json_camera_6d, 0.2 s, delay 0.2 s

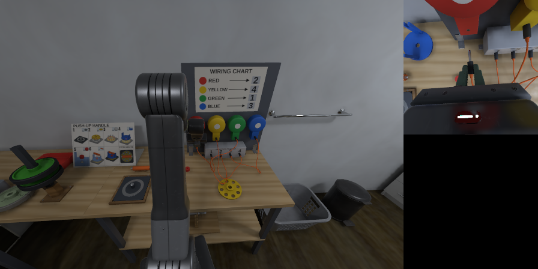R -31 72 858, -4 50 87, 100 -4 6, 13. Base. Camera 1484, 0 -85 -53
{"arm": {"position": [-0.031, 0.072, 0.858], "rotation": [-0.066, -0.867, 0.495, 0.997, -0.039, 0.063], "gripper": 0.013}, "base": [0.000, 0.000, 0.000]}

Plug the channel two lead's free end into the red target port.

{"arm": {"position": [-0.033, 0.056, 0.887], "rotation": [-0.044, -0.881, 0.471, 0.999, -0.029, 0.041], "gripper": 0.000}, "base": [0.000, 0.000, 0.000]}
